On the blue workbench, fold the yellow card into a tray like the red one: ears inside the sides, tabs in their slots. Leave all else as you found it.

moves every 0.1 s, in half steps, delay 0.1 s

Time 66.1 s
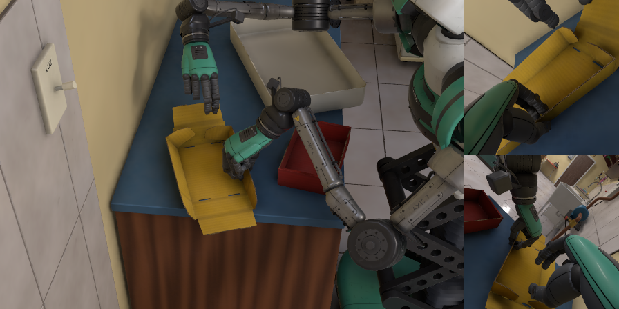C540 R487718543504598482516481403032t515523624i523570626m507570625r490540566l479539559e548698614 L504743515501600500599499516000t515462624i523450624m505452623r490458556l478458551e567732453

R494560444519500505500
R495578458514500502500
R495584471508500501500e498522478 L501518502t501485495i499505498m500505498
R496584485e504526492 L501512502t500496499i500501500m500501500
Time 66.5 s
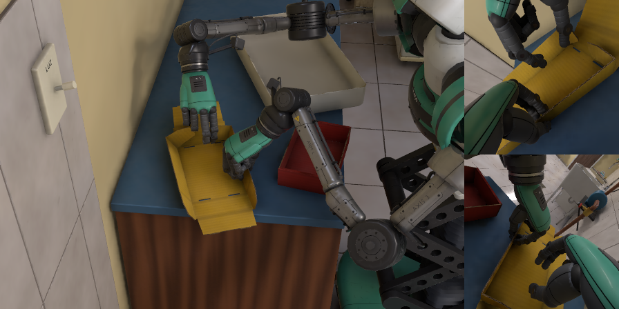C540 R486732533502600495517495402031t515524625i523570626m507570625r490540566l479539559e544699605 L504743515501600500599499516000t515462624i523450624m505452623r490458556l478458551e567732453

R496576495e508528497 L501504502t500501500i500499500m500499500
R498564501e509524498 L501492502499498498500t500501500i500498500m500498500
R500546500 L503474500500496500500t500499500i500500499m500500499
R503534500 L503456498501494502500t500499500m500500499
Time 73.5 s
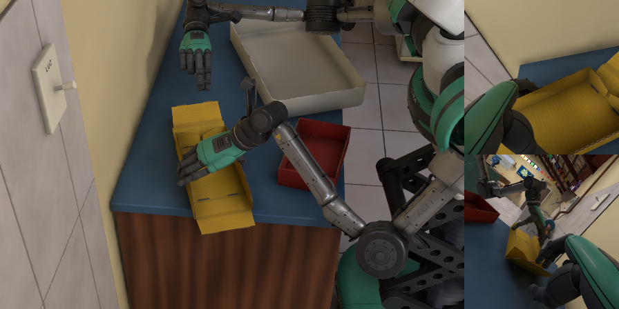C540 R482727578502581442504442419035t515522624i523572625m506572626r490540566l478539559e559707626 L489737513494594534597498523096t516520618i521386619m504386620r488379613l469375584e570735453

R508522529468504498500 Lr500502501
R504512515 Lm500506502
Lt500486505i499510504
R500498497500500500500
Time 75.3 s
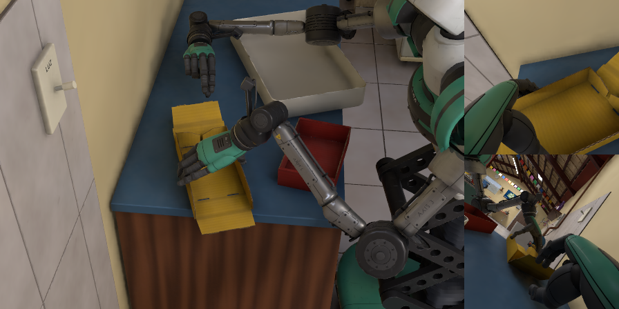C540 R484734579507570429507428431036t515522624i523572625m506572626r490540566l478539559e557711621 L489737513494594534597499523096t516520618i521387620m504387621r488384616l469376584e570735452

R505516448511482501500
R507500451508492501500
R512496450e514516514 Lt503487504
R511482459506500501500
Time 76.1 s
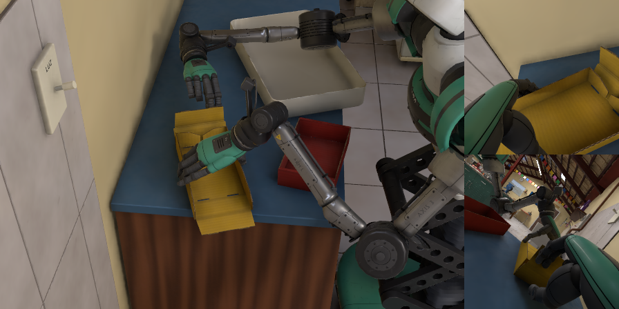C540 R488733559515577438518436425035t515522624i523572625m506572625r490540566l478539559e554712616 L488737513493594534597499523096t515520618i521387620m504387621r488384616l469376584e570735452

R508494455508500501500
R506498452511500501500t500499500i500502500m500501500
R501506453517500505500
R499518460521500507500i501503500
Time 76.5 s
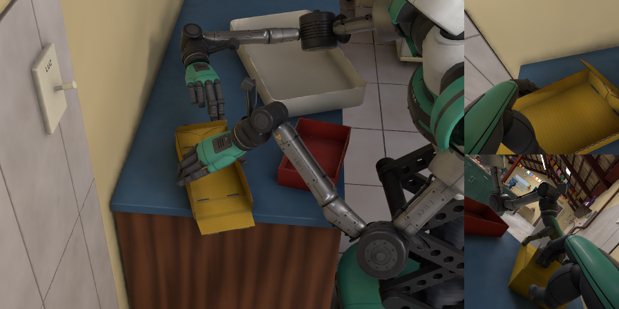C540 R489732550514581443519441421035t515522624i523571625m506572625r490540566l478539559e554712616 L488737513493594533597499523096t515520618i521387620m504387621r488384616l469376584e570735452

R495524471524502511500i500501500m500502500
R494524482525502516500t501501500i500499500m500500501
R497518492526502520500t501504500m500498500e500484513 Lm500509502
R499514496527502522500t501508499i500497500m500496499r500501498l501500499e503482520
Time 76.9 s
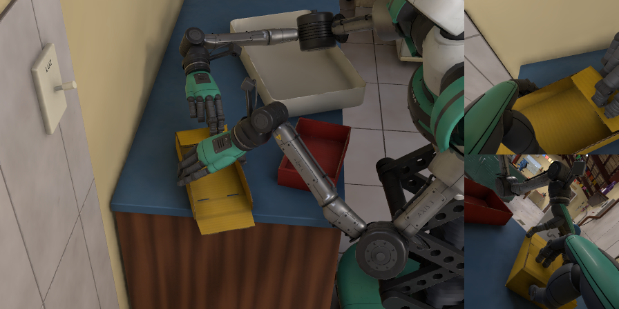C540 R489736544507590457523457413037t515521624i524573625m506573625r490540566l478539559e553711614 L488737513493594534597499523096t515520618i521387620m504387621r488384616l469376584e570735452

R501510494529504523500l501500498
R502510496530504522500t500506499i500497500m500496499r500500498
R503510495532506521500i500497499r500500498
R503514495533506520500m500498500
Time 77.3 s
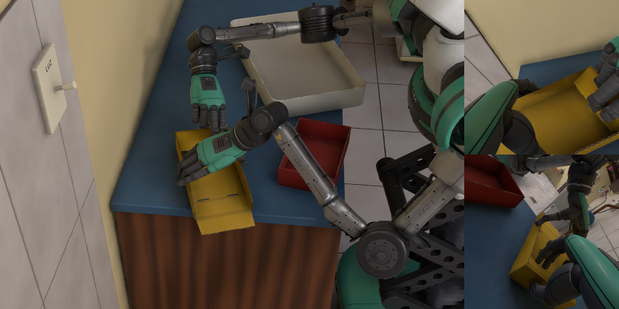C540 R488739544491597477526480405029t516526624i524571625m506569624r490541564l479539558e553708618 L488737513493594533597499523096t515520618i521387620m504387621r488384616l469376584e570735452

R505516493534506517500t500505499i500497500m500498500l500500499
R505518493531506516500t500506499m500498500 Lt502488504i499508503
R503512498t501507499i499497500m500497500
R500506503500500503500t501510498i499497499m500497499r500501499l500501499
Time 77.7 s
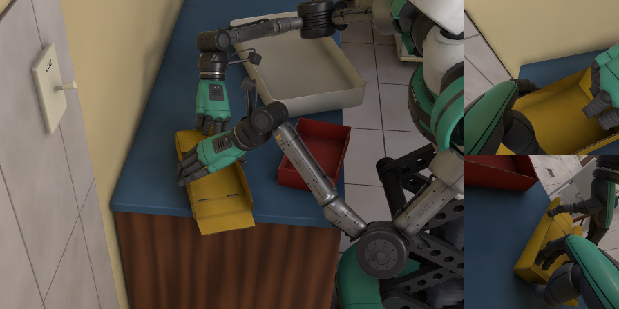C540 R488742544478597501522506403025t515527624i524568625m506567624r490540563l479539557e553705620 L488737513493594534597499523096t515520618i521387620m504387622r488384616l469376584e570735452

R499500506492498499500t502511498i500496499m500496499
R499498506490498497500t502511497i500496499m500496499r500500499
R499498506489498496500t501511497i500495499m500496499r500500499l500500499
R499498506489498496500t501511497i499495499m500496499
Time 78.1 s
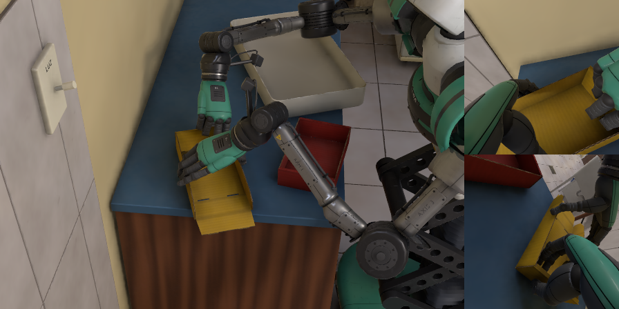C540 R488743545477597499523505403018t515532623i523565624m506563624r490541562l479540556e554705621 L488737513493594533597499523096t515520618i520387620m504388622r488384616l469376584e571735452

R498498504488496497500t501511497i499495499m500496499r499500499
R498496504488496497500t501511497i500495499m499495499l500500499
R499496506488498497500t501512496i500495499m499495498r500501499
R499496506490498497500t501513496m500495498r500501499
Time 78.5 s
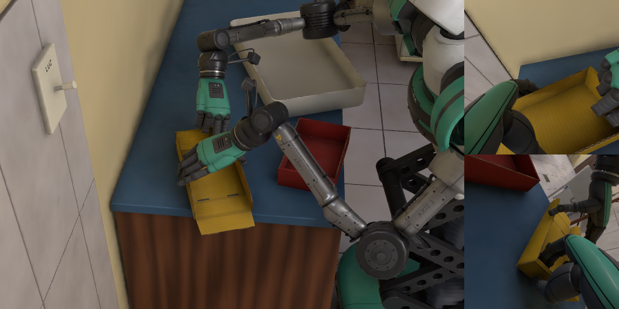C540 R488742546479597491525497403009t515536622i523560623m506559623r490541561l478540555e555707622 L488737513493594534597499523096t515520618i520387620m504388622r488384616l469376584e571735452

R500496503493498498500t501513495i499496499m500495498r500501499l501500499
Rt501513496i499496499m500495499r500500499
Rt501513495i499495499m500494498r500500499
Rt501515494i500494498m500493497r500500499l500501499
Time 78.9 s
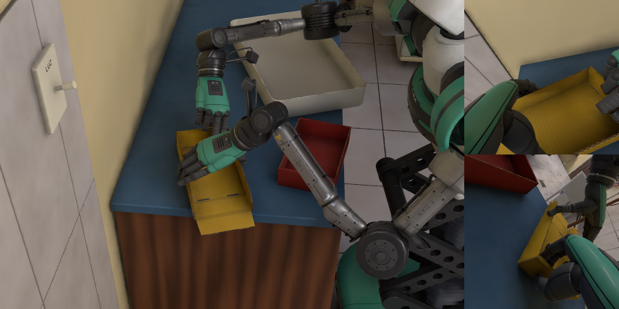C540 R488742547480597487525492404003t516540622i522557623m506557623r490542559l479540554e556708622 L488737513493594534597499523096t515521617i521388620m504388622r488384616l469376584e570735452

Rt501517493i500493498m499491496
Rt502518493i499493498r500501499
Rt502520492i499492498m499491496r500501499
R499498498t502521491i498492497m500490496l500500499
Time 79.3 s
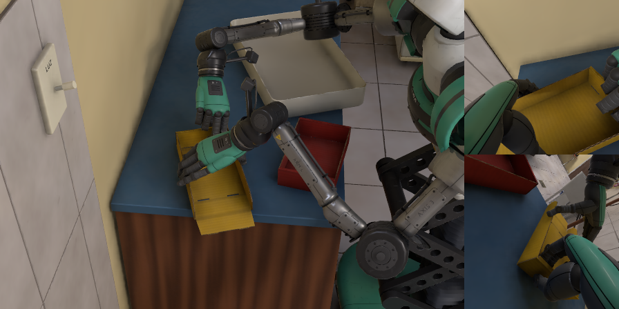C540 R488742547481597487525492404002t515540622i523556624m505556623r490542558l478541553e556708622 L488737513493594534597499523096t515521617i520388620m504388622r488384616l469376584e570735452

Rt502523490i498490496m500489495r500500499
Rm500488494
R498502497506500488500t501519492i499492497m499490495r500500498
R496508495512500473500t501516494i500494498m499492497l500501499
R493514495516500465500t500513495i500495499m499493497
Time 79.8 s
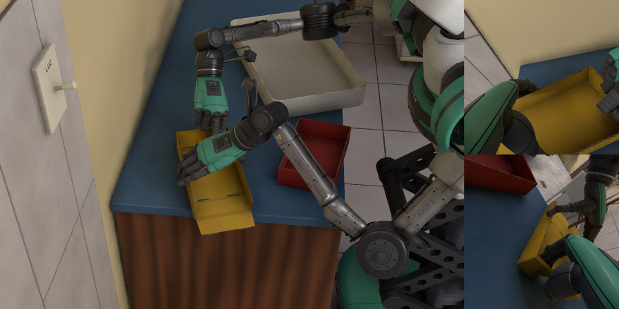C540 R488742547486598489525493403001t515540623i523556624m506556623r490542557l478541552e555707621 L489737513493594533597499523096t515520617i520388620m504388622r488384616l469376584e570735452

R493518495517500464500t500512496i500497499m499494498
R493524495519500462500t500511496m499495498
R493524495517500464500t500509497i499498499m500496499
R496506498511500479500t500504499i500499500m501499500 Li500507503m499509503
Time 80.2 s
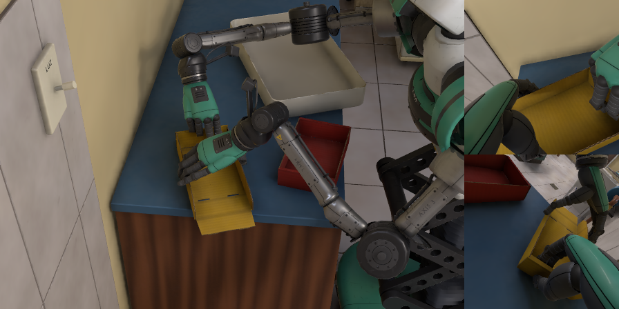C540 R488743546511599501524498403002t515538623i523555624m506555623r490543555l478542551e547703608 L489737513493594533597499523096t515520618i520387620m504388622r488384616l469376584e571735452

R497488500505502493500t501501499i500501500m501501500
R496464501499502508500t501501499i500502500m500502500e503484523
R493440501493500521500t501500499i500502500m500502499
R488438507493500523500 Lt500486505m500509502
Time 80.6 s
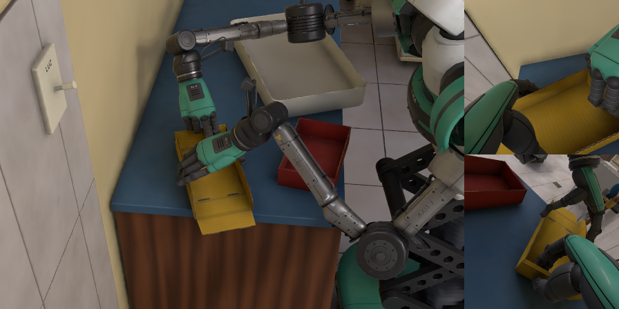C540 R487739546511599503524500403007t515535624i523557624m507557624r490543556l478542551e544700605 L488737513493594534597499523096t517521618i521387620m503388623r488384616l469376584e570735452

R481452515495500519500t500502499
R484484512t500503499
R494514505t500501500m500500501r500500501l500499501
R500528500500500500500t500500501
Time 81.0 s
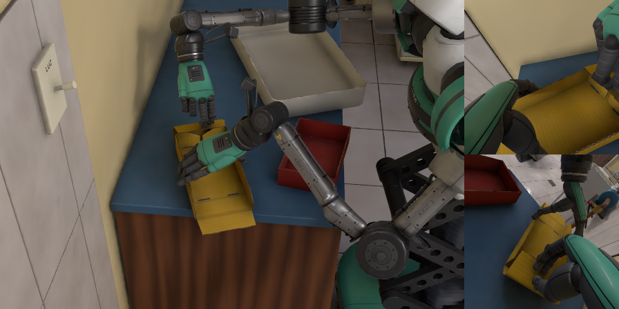C540 R483732548500600500524500403006t515537623i523558624m507557623r490543556l478542551e545697610 L488737513493594534597499523096t516520618i521387620m503388623r488384616l469376584e570735452

R500526500
R500528503t500499500i501502501
R498534504i501503502
R497536505i501504503m500502501 Lt498487504m501510502
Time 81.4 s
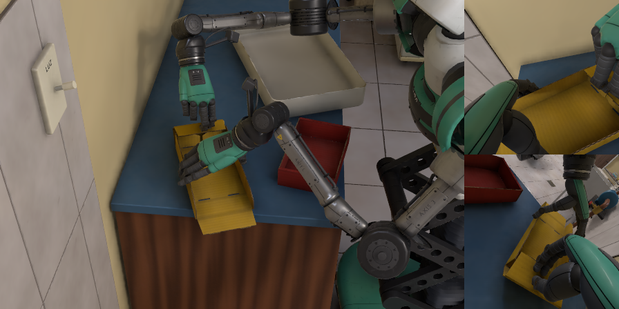C540 R484733547499600499524499403005t515536623i523555622m507556623r490543557l478541552e546698610 L489737513493594534597499523096t517520618i521387620m504387623r488384616l469376584e571735452

Ri501506503
Ri501507504m500503501
Ri501508504m500504501
Rt500502500i502509504
Ri502510505
R496534508t500499500i502514505m500506502
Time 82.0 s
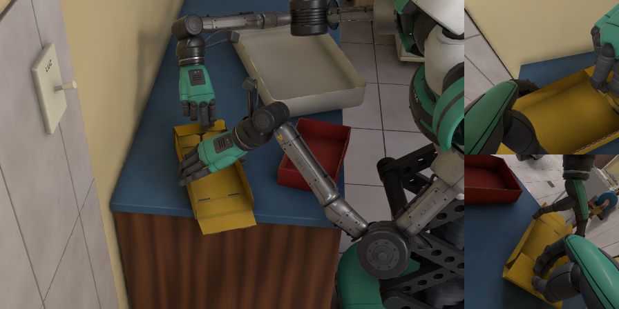C540 R484733547499600498524498403005t515535623i523553622m506557623r490543557l478541552e546698610 L489737513493594534597499523096t517519618i521386620m504387622r488384616l469376584e571735452

R496522508507500499500t500498500i502516505m500506502
R496510511513500500500i502517504
R496504508t500494501i502521504m500508502r500499504l501499502 Lt497488504i500509503
R498504507t500496501m500504501l501499504
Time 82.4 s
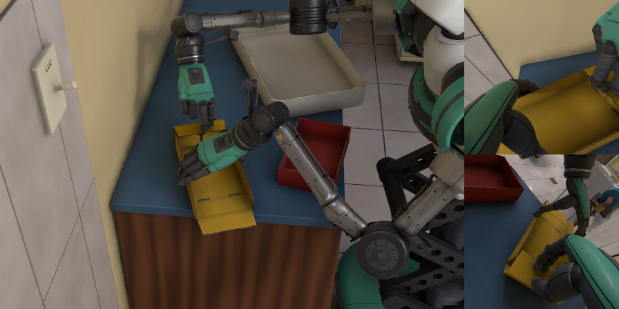C540 R483733549499600503524503403013t515534623i523560625m506563625r490542557l478541552e545697610 L489737513493594533597499523096t516520618i521387620m504387622r488384616l469376584e571735452

R499504506500500500500t500492500i501522501m500505500
R499506506497500500500t500497500i502517501m500499500r500500502l500500503
R499508506496500498500t500493500i501520499m500504500r500500502l500500502
R499508506496500498500t500496501i501514500m500502500
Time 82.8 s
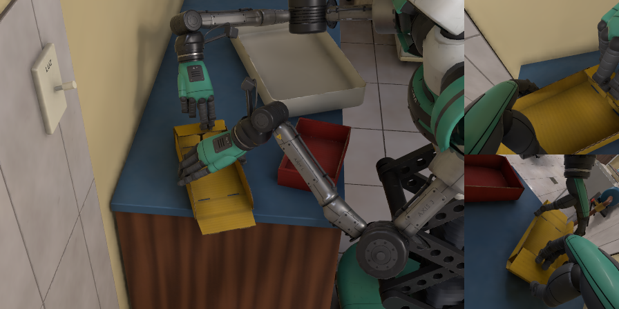C540 R483732550499600502524502403029t515527624i524574626m506568625r490542561l478540556e546697610 L489737513493594533597499523096t515520618i521387620m504388622r488384616l469376584e570735452

R499508506496500498500t500493500i500515499m500506500r500500502l500500502
R499508506493500498500t500496500i500510499
R501510507486500496500t500495500i500509499m500505500r500500502
R499512508479500496500t500495500i500502500m500504500
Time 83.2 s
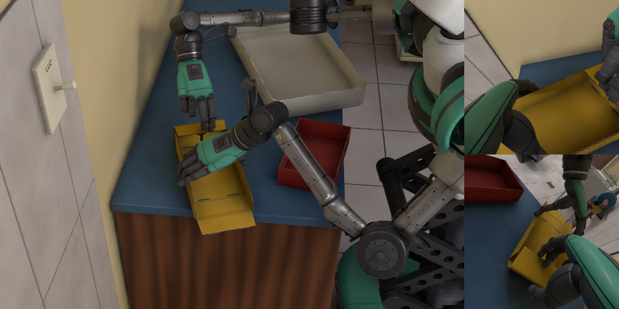C540 R483733551501600496524496403045t515520624i524588625m506573625r490542563l478540558e546698611 L489737513493594534597499523096t515520618i521387620m504388622r488384616l469376584e570735452

R499512508472500494500i500491500m500505500r500499502l501499501
R499514508468500492500t500497500i500490501m500506501
R501516507464500490500i500492500m500506501
R502516503465500492500t500501500i500498500m500502501e510522503
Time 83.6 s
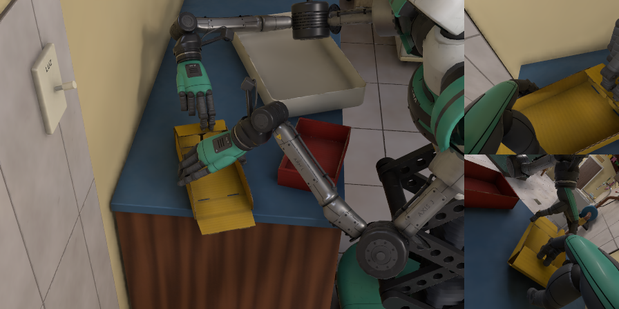C540 R483734552505597476523475406048t515516624i524581625m506577625r490541565l479539559e548702612 L489737513493594534597499523096t515520618i521387620m504388622r488384616l469376584e570735452

R508512494471500492500
R512510486479500493500t501508499i499497500m500496500r500500499l500500499
R519506475486500496500t501518497i499492499m500492498r500500497l500500497 Lt500487504i499507503
R524506469493500498500t502522495i499488499m500490498l501500497
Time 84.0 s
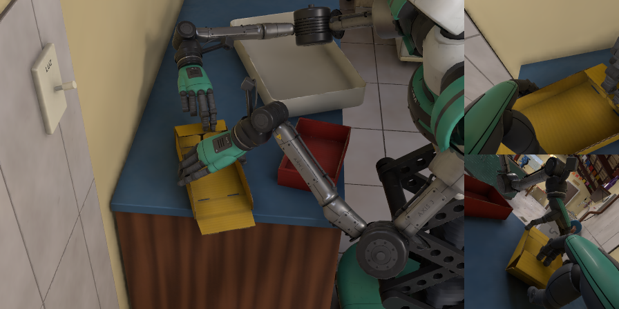C540 R485736550510590457521456413041t515521624i524577625m506575624r490541565l479539559e550707613 L489737513493594534597499523096t515520618i521387620m504388622r488384616l469376584e570735452

R521508468501500504500t502523493i499488498m500489497r500500497
R514506476509500511500t501513496i499493499m500493499r500500497l501501498
R508508484518500516500t500507499i500495500m500495500l500500498 Lt502486505m500510502
R503510485525502521500t499503500i500499500m500499501r499500497l500500498
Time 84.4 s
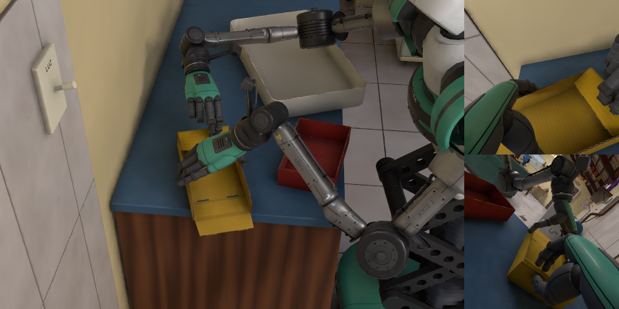C540 R488737545505592460523460411014t516536620i522565623m506564622r491540561l479540556e553710615 L488737513493594533597499523096t511520617i520387620m504388622r488384616l469376584e570735452

R502514486529502523500t499499502i501502501m500502502l500500498 Lt506486505
R503516488530504522500t499499501m500502501r500500498
R504514492532504521500t500502499i500500501m500500499r501500500l501500500 Lt507486505
R505514493533506520500t499496502i500503501m500503502r500500507l500499506
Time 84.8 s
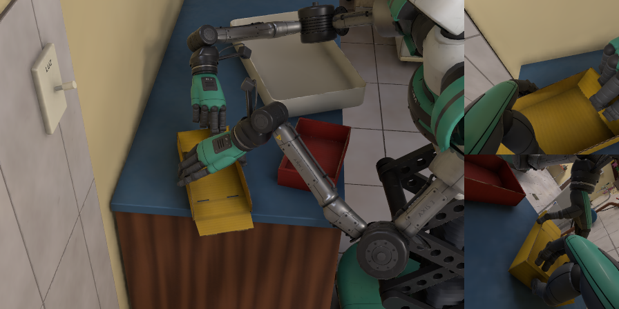C540 R488739544489597480525483405020t516531623i523567625m506565624r490540559l479540553e553708618 L489737513493594534597499523096t512521618i521387620m504388622r488384616l469376584e571735452

R505518493532506518500t500502500i501500500m500500501 L501504504
R503520495531506516500t501511498i500496499m500497500r499501502l500500502e494482505
R500512500t503525492i499490497m500490496r500500497l501501498
R500504503501502502500t504532487i498487496m500487495r500500497
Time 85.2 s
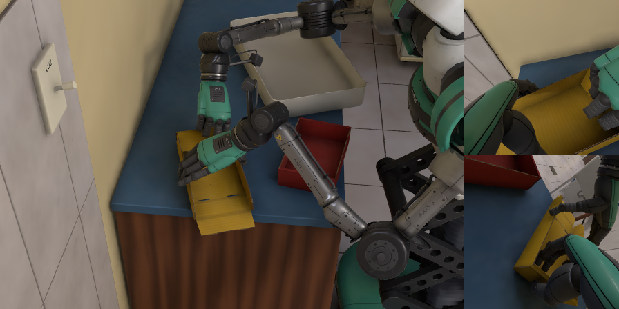C540 R489742544477597503522508403019t515530624i524565624m506563624r490541564l479539558e553705620 L489737513493594534597499523096t515521618i521387620m504388622r488384616l469376584e571735452

R500502503492498499500r500500497l501501498
R502500499489496499500t504526488i499493498m499492497r500500497l500500498 Lt506486505i499507502m500510502
R502496499488496497500t503523490i500495499m499493498l500500498
R500496500489498496500t503523489i500494498m499492497r500501497l500500498
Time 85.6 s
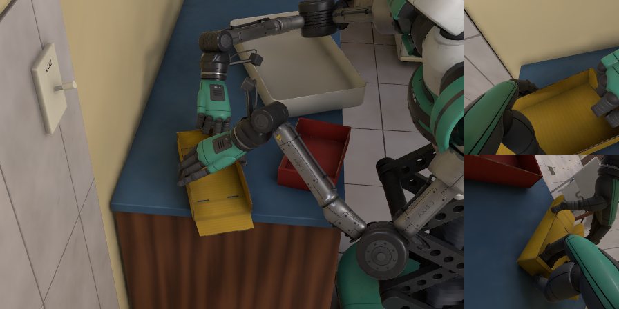C540 R488743546477597498523504403002t516540621i522557622m506556622r490540560l479540555e554705621 L489737513493594533597499523096t513521618i520388620m503388622r488384616l469376584e570735452

R498498501489498496500t503525489i499492498m500490496l500501498 Lt508485505m500510502
R500498503489496499500i499491497r500501498l500501498
R500496503489496499500m500489495r500501498l500501498
R500498503490498497500t503525488
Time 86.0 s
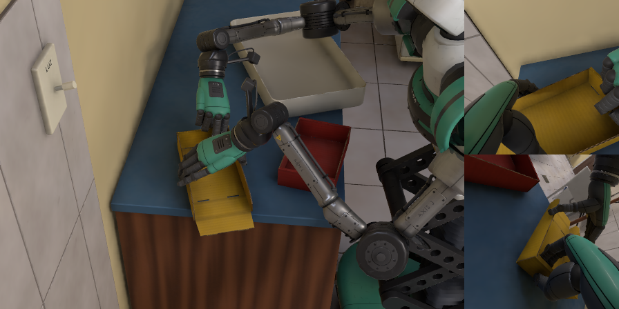C540 R488742546479597490525496403001t516541622i523557623m506557623r490541557l478541552e555706622 L489737513493594534597499522096t515521618i520388620m503388622r488384616l469376584e570735452

R501498502493498498500m499488494r499501499l500501499
R500498500r499501499
R500498500499500498500
hold
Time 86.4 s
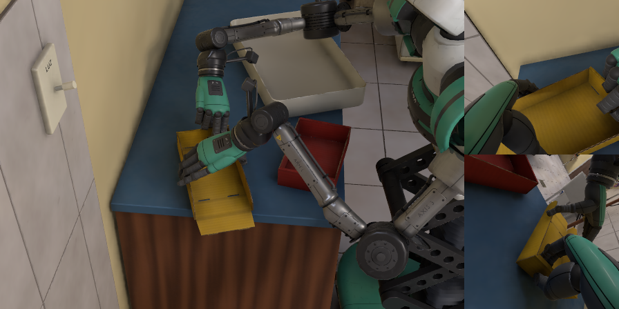C540 R488742547480597487526492404001t516541622i523557623m507557623r490542556l478542551e556707622 L489737513493594534598499522096t516521618i520388620m503388623r488384616l469376584e570735452

hold
R500504497503500488500
R498508497509500475500t503521490i498492497m498489495 Lt504485505
R496512495512500470500t503519492i498494498m498491496
R496516495515500470500t502517492m499492496
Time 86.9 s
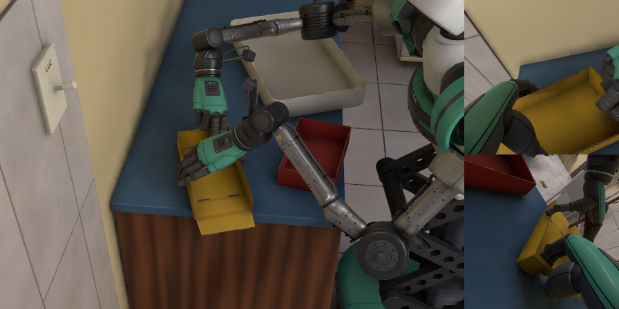C540 R488742547488599489525493403001t516541622i523557623m507557623r490543556l478542551e553706619 L489737513493594533598499522096t516521618i520388620m503388623r488384616l469376584e571735452

R495520497514500469500t502516494i500495499m500492497
R493524495514500469500t502515494m500493497
R495526497514500469500t502514495i500496499
R496528498515500470500i499496498m500495498
